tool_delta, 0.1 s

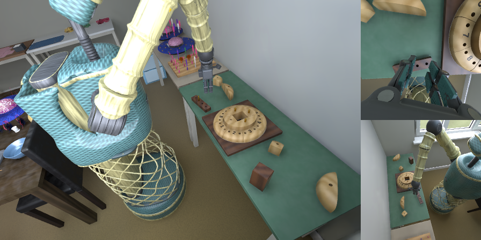R 72 657 900, 1 100 0, 1 0 -100, 34. Base. Camera 803, -11 71 70, 99 15 0

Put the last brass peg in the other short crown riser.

R470473515501500500500 B500500500
